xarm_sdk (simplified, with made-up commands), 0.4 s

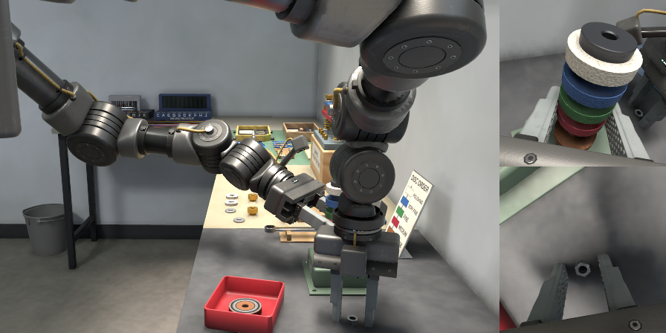R 536 -203 13, 0 0 -100, 66 -75 0, 34. L 612 -87 93, 38 -85 -37, -91 -40 0, 46. Base. Camera 69 -689 384, 50 83 -23, 86 -52 1
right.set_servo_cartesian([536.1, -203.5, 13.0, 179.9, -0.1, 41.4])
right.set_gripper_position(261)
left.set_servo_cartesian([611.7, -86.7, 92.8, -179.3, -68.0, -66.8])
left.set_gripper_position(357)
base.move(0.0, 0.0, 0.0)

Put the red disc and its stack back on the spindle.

right.set_servo_cartesian([536.3, -203.5, 13.2, 179.9, -0.1, 41.4])
left.set_servo_cartesian([611.7, -86.4, 73.8, -179.3, -68.0, -66.7])
left.set_gripper_position(281)
